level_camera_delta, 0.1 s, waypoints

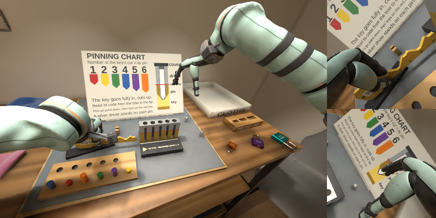R 86 172 385, -2 100 -5, -61 2 80, 81, tips 13 -10 103, 18 89 104, 3 90 105. L -173 322 267, -2 100 7, 24 7 -97, 0, tips 12 -32 104, 17 -44 106, 3 -46 105. Base. Head -16 17. Camera 374, 5 57 82, 100 -9 0

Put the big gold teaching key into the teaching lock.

R500500501499500500500t500500500i500500500m500500500 L505501501501498498499t502486495i500511495m500504498 B500501500
